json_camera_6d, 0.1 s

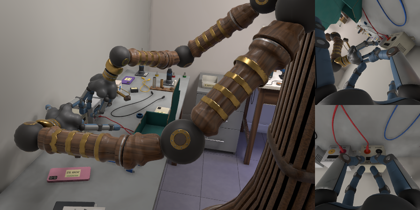R -287 21 1206, -50 75 44, -74 -10 -67, 30, tips 0 -24 179, 24 0 179, 0 25 179, -25 0 179. L -276 42 1027, 25 -16 96, -21 96 21, 17, tips 0 18 163, 144 0 159, 0 -18 163, -140 0 163. Base. Camera 1465, 5 -91 -42
{"right": {"position": [-0.287, 0.021, 1.206], "rotation": [0.459, 0.658, -0.597, -0.736, -0.095, -0.671], "gripper": 0.030, "thumb": [0.000, -0.024, 0.179], "index": [0.024, 0.000, 0.179], "middle": [0.000, 0.025, 0.179], "ring": [-0.025, 0.000, 0.179]}, "left": {"position": [-0.276, 0.042, 1.027], "rotation": [0.947, 0.248, -0.204, -0.205, 0.956, 0.210], "gripper": 0.017, "thumb": [0.000, 0.018, 0.163], "index": [0.144, 0.000, 0.159], "middle": [0.000, -0.018, 0.163], "ring": [-0.140, 0.000, 0.163]}, "base": [0.000, 0.000, 0.000]}

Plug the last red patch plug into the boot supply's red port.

{"right": {"position": [-0.288, 0.028, 1.208], "rotation": [0.459, 0.659, -0.597, -0.735, -0.095, -0.671], "gripper": 0.029, "thumb": [0.000, -0.025, 0.178], "index": [0.024, 0.000, 0.179], "middle": [0.000, 0.024, 0.179], "ring": [-0.025, 0.001, 0.179]}, "left": {"position": [-0.277, 0.042, 1.027], "rotation": [0.947, 0.247, -0.205, -0.204, 0.956, 0.210], "gripper": 0.017, "thumb": [0.000, 0.019, 0.163], "index": [0.146, 0.000, 0.158], "middle": [0.000, -0.018, 0.163], "ring": [-0.146, 0.000, 0.157]}, "base": [0.000, 0.000, 0.000]}
